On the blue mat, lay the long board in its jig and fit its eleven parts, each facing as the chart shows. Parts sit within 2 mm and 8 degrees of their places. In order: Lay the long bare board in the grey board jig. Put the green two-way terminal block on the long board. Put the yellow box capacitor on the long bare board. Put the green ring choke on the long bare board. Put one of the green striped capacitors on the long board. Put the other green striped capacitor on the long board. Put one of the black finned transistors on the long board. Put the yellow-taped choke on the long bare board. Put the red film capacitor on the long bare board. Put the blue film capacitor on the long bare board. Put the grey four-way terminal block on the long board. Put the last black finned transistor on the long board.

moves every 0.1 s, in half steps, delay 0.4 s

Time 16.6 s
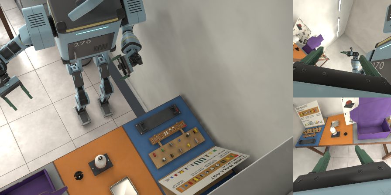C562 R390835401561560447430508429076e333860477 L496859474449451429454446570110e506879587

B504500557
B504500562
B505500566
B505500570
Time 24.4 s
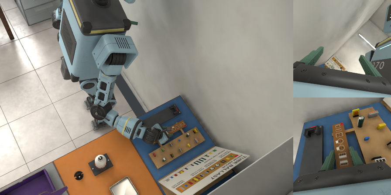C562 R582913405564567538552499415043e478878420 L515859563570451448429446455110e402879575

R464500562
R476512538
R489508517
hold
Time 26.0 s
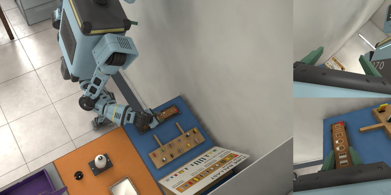C562 R568912427564567538552499415043e461880435 L515859563570451448429446456110e402879575

hold
hold
R500498500
R500482498
R501466488
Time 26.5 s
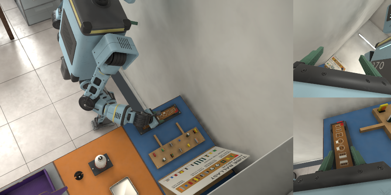C562 R568912427564567538552498415058e461880435 L515859563570451448429446456110e402879575

R503472452
R507488413502500498500e523490456
R509496395502500496500e531488452
R511498393502500496472e535486450
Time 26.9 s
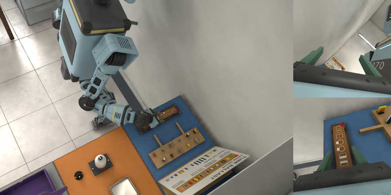C562 R568909427564566538552498415058e461880434 L515859563570451448429446456110e402879575

R509498393502500496500e537482448
R509500393e541480449
R509498393502500498500e545478449
R510500399502500496500
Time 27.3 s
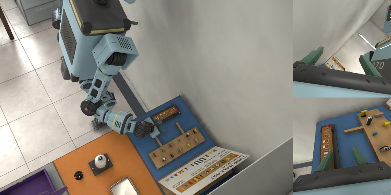C562 R569906408565565539552498415058e465877425 L515859563570451448429446455110e402879575

R507504423
R505506452
R500506476
hold
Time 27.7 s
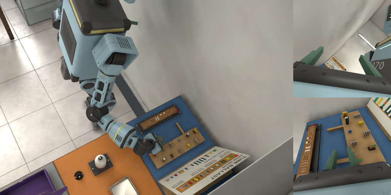C562 R571906385567563541553499415030e474873414 L515859563570451448429445456110e402879575

hold
hold
R500510502
R500518500
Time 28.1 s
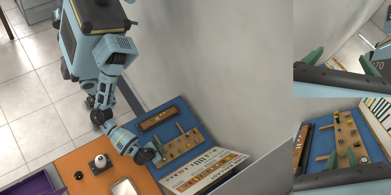C562 R572907376567562541553498415030e480870408 L515859563570451448429446455110e402879575

R500522500
R500518500502500500494
R500512500
R500506500
hold
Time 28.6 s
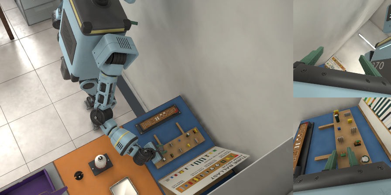C562 R572909376567562540553498415030e480870408 L515859563570451448429446456110e402879575

hold
R500500500500500500476
hold
hold
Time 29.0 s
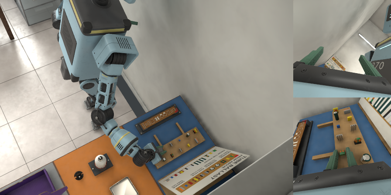C562 R572912376567562541553499415024e481871409 L515859563570451448429446455110e402879575

hold
R500496500
R500482502
R503468510
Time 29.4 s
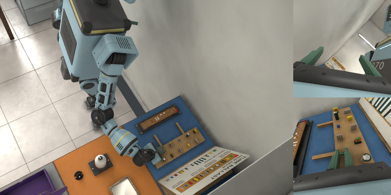C562 R572912376567562541553499415014e481871409 L515859563570451448429446455110e402879575

R511472541e485510517
R521482573e482522533
R526488593e482526537
R528492598e484524537
R528494598e488524537
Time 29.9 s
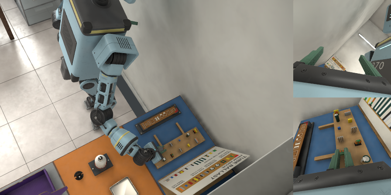C562 R572908377567562541553499415014e480870408 L515859563570451448429446455110e402879575

R526494599e492522537
R526496599500500500500e496522536
R528494598e502520536
R526496599e506520536
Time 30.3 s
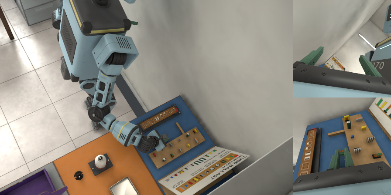C562 R577906395567562540552499415014e476875416 L515859563570451448429445456110e402879575

R526494599e510520535
R526496595e514522537
R523498587e516520537
R516510561
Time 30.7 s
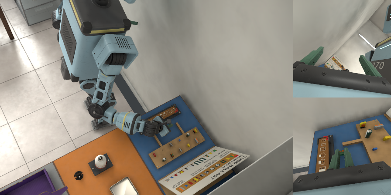C562 R584905416568562540552499415014e476880424 L515859563570451448429446455110e402879575

R510520533
R503518512
R500506502
hold
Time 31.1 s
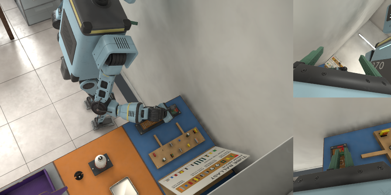C562 R589904437568562540552499415014e478884432 L515859563570451448429446456110e402879575

hold
R500502500
R502502498
R502504498
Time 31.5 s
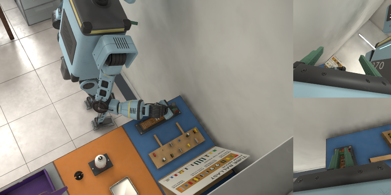C562 R591907441568562540552499415014e479885434 L515859563570451448429446455110e402879575

R500506498
R500506500
R500506500
hold
R500502500
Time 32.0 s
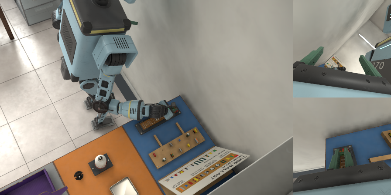C562 R591907441568562540552499415014e479885434 L515859563570451448429446455110e402879575

hold
hold
R500502500
R500506500
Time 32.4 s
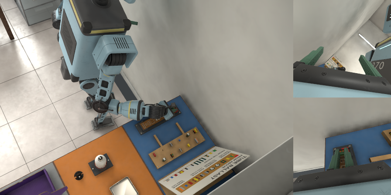C562 R591909441568562540552499415014e479885435 L515859563570451448429446455110e402879575

hold
R500502500500498500510
hold
R500500500500500500500
hold
R500498500
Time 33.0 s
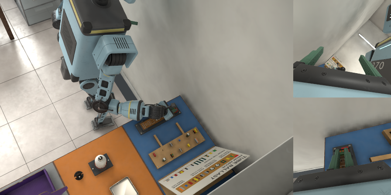C562 R591909441568562540552499415014e479885435 L515859563570451448429446456110e402879575

R500482498
R503464490500500500509
R515464459498500502500
R527476426498500504500e539486455
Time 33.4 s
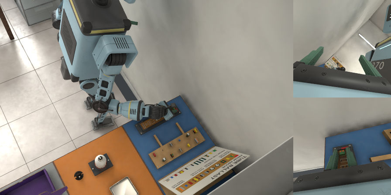C562 R591909441567562541553499415024e479885434 L515859563570451448429446456110e402879575

R534490406498500504500e549482451
R536500400496500504500e549476449
R536504398496500504500e551472447
R538502397496500504500e555470450
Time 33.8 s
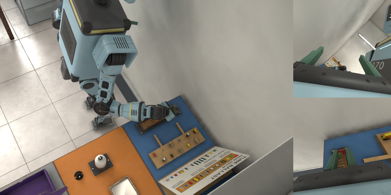C562 R593903435567563540553498415024e481884430 L515859563570451448429446456110e402879575

R536506398496500506500e557466454
R538502397496502504500e561462456
R536504400496502504500e562458458
R532508408496500504500e562456464
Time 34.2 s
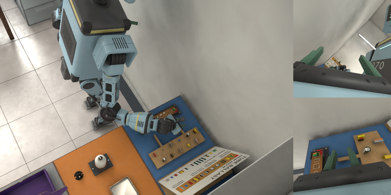C562 R600903413565566539553499415033e492879419 L515859563570451448429446456110e402879575

R524514434e549468479
R512524465
R503522486498502502500
hold
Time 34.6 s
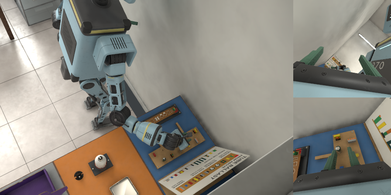C562 R608904391562569538553499415033e505871409 L515859563570451448429446456110e402879575

hold
hold
R500510500
R500518500
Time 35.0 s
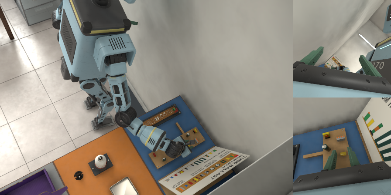C562 R610907384561570537553499415033e513866406 L515859563570451448429446456110e402879575

R500522502
R500520502500500500494
R500514500
hold
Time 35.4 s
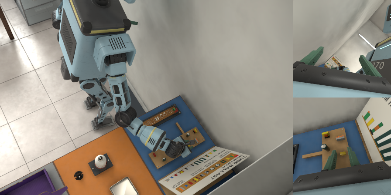C562 R610909384561570537553499415033e513866406 L515859563570451448429446456110e402879575

R500502500
R500500500500500500473
hold
hold
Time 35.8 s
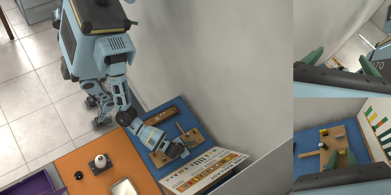C562 R610912384561570537553499415027e513867407 L515859563570451448429446455110e402879575

hold
R500498500
R498482502
R495468510
R481470541e461520510
R467482574e439538526
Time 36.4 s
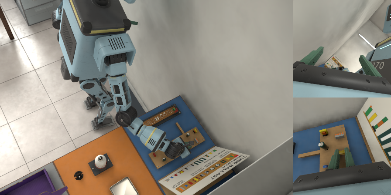C562 R610912384561570537553499415016e513867407 L515859563570451448429446455110e402879575

R458490593e430542532
R456492597e432536534
R456492597e436530536
R456494597e440526538
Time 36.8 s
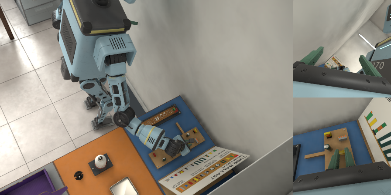C562 R609907388561570537552499415016e509869408 L515859563570451448429446455110e402879575

R456496597e444524540
R456494597e448522541
R458494595e450520541
R461498587e456516541
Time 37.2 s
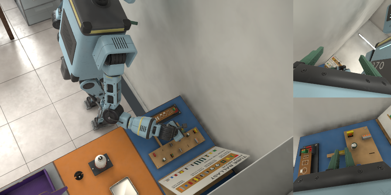C562 R600905408562570536552498415016e494877415 L515859563570451448429446455110e402879575

R474510562
R486520535
R493518514
hold
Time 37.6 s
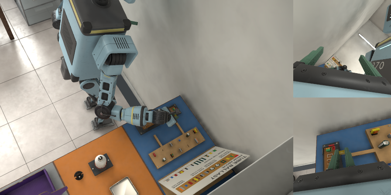C562 R590904429562570536552498415016e482881424 L515859563570451448429446456110e402879575

hold
hold
R500502498
R500504498
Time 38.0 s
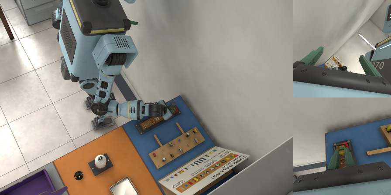C562 R586907438562570537552499415016e478883430 L515859563570451448429446456110e402879575

R500504498
R500506500
R500506500
R500506500
hold
